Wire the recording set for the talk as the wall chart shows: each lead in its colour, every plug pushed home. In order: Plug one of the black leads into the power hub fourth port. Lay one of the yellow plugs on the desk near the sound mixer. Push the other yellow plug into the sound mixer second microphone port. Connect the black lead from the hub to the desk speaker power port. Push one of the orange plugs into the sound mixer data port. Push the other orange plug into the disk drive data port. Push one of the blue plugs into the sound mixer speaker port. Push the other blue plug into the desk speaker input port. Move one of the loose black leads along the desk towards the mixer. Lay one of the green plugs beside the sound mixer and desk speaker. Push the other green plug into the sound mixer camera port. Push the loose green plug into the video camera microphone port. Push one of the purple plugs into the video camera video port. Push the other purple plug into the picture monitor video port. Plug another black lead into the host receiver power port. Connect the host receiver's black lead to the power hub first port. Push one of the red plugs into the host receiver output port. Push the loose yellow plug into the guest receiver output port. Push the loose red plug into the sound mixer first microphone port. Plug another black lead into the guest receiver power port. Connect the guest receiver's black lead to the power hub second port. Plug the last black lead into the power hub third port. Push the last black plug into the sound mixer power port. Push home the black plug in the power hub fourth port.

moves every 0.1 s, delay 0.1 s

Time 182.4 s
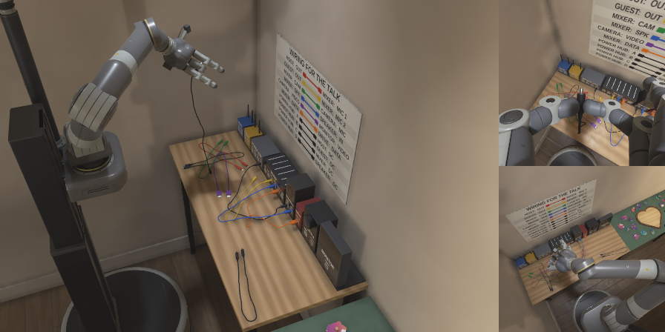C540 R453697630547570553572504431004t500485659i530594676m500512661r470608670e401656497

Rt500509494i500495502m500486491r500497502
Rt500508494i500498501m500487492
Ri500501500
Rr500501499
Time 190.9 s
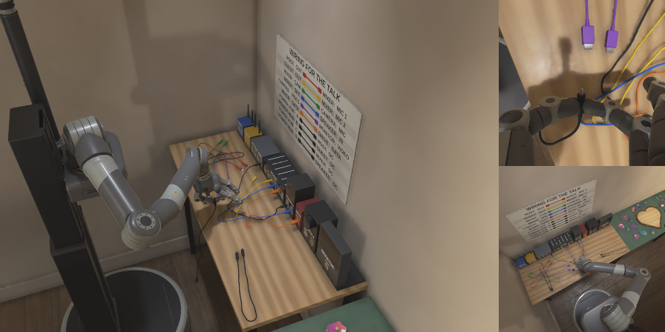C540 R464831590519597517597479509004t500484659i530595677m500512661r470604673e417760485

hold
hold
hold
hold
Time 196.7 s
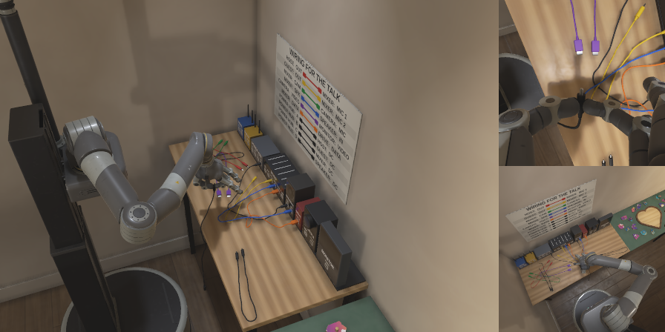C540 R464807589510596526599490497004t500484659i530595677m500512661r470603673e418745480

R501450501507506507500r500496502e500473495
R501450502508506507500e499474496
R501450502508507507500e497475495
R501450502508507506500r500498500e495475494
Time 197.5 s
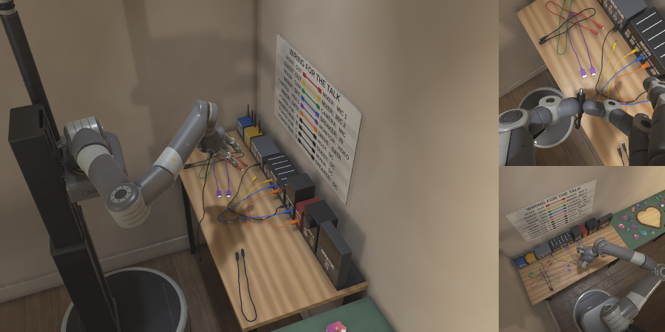C540 R465759590502588547596511475004t500484659i530595677m500511661r470596676e415719475

R499451503506509501500e492477497
R499451504506509500500
R499451505506509499500
R499450505506509498500
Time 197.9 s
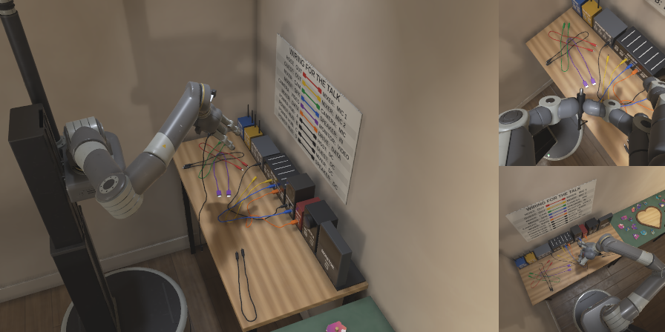C540 R464737592509584554592514463004t500484659i530595677m500511661r470595676e411708473

R499451505505509498500
R499451505505509498500e491475501
R500451506505510497500e491475503
R500452507505510497500t500516489i500499500m500476484r500499500
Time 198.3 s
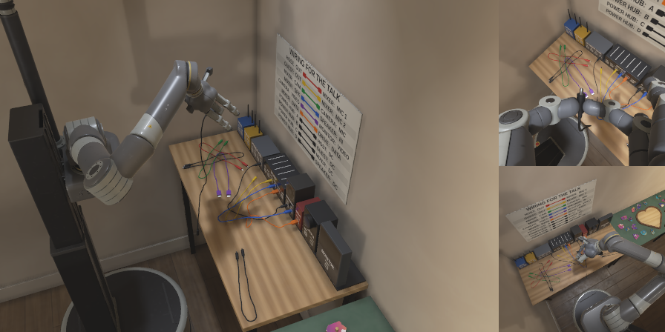C540 R464718594519580557587514453004t500484659i530595677m500511661r470595676e407698474

R501455509504508497500m500475483
R503459511504507497500t500512493i500498500m500483489r500498501
R503469510503506497500t500511495i500499500m500485491r500499500
R503478507502505498500t500512494i500501500m500482489
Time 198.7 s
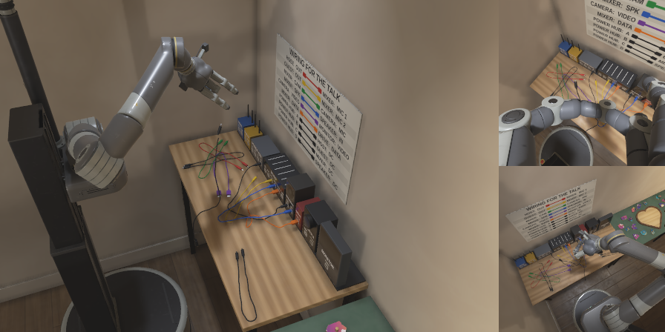C540 R465697598530575559580513442000t500488656i530593677m500505657r470594677e403685477

R501488504502503499500t500514492m500480487
Rt500515491m500478485r500501500
R501500500
Rt500513492i500497501m500480487r500497501
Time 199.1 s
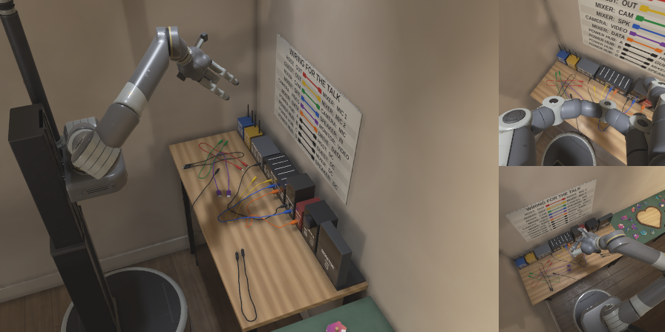C540 R466691600534573559578513439000t500489656i530594677m500506658r470594677e402681479

Rt500509495i500493503m500485491r500492503
Rt500505497i500491503m500491495r500491503
Rt500501499i500491503m500497498r500491503
Rt500497500i500495501m500502501r500495502
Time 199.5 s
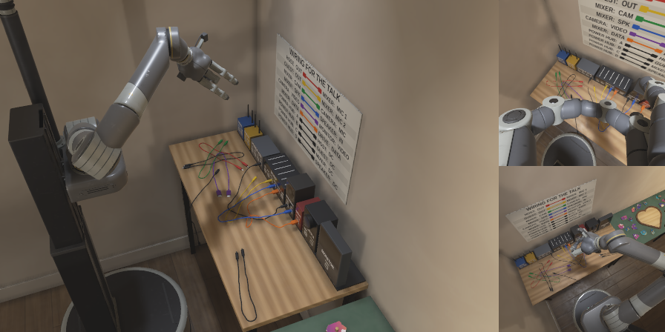C540 R466691600534573559578513439000t500489657i530587679m500506658r470586679e402681478

Ri500509497m500502501r500509497
Ri500517493m500502500r500517493
Rt500502498i500520491m500497497r500520491
Rt500509494i500514493m500486491r500515493
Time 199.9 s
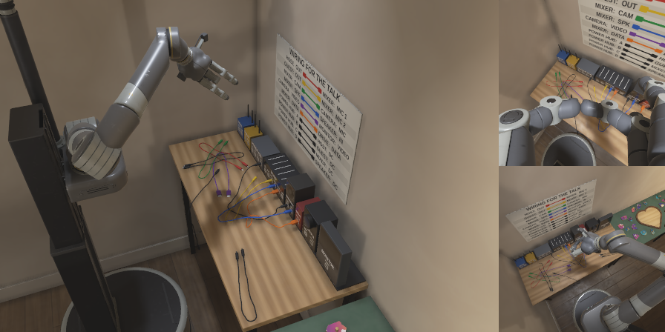C540 R466691600534573559578513439000t500486657i530596676m500508659r470595676e402681478

Rt500515491i500505497m500479485r500505497
Rt500512493i500493503m500482488r500495503
Rt500507495i500491504m500488492r500492505
Rt500503498i500491504m500494496r500491504
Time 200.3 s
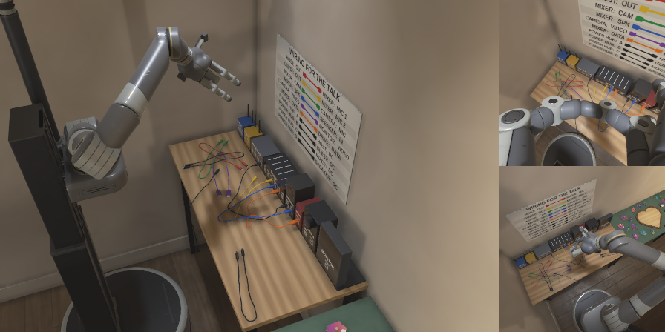C540 R466691600534573559578513439000t500489655i530603672m500506657r470603672e402681478

Rt500499500i500491504m500499500r500491504
Rt500496501i500491504m500505502
Rt500496501i500501500r500500499
Ri500510496r500508496
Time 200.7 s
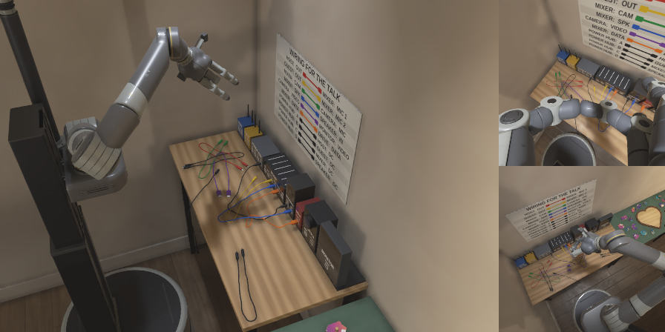C540 R466691600534573559578513439000t500486656i530591677m500507658r470593677e402681478

Rt500505497i500515493m500492495r500514493
Rt500499502i500530481m500502502r500530481
Rt500501502i500525483m500501503r500525483
hold
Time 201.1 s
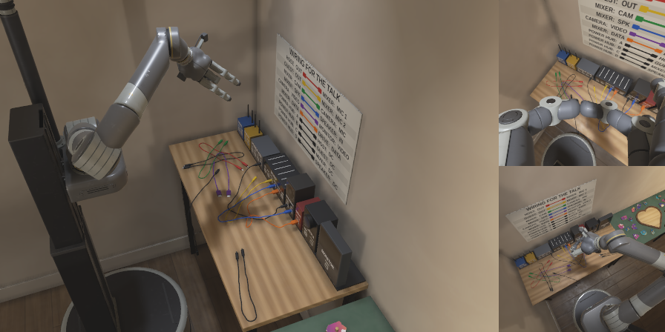C540 R466691600534573559578513439000t500486656i530608670m500507657r470608669e402681478

Rt500502501m500500501
Rt500503500m500499500
Rt500503500m500498500
Rt500502498m500496497r500499500
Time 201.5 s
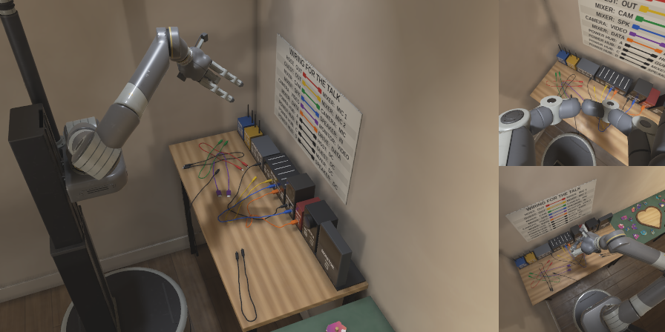C540 R466691600534573559578513439000t500487658i530623659m500509660r470624657e402681478

Rt500508495i500498501m500486491r500496503
Rt500513491i500495504m500477484r500493506
Rt500510494i500489509m500483489r500492506
Rt500505496i500488509m500490493r500492506
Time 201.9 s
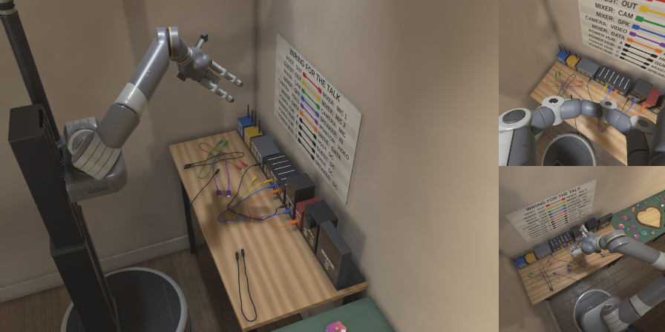C540 R466691600534573559578513439000t500489656i530616665m500506658r470620661e402681478

Rt500501499i500488508m500496497r500492506
Rt500497500m500502500r500492505
Rt500497501i500501499m500502501r500492505
Ri500507495r500492505
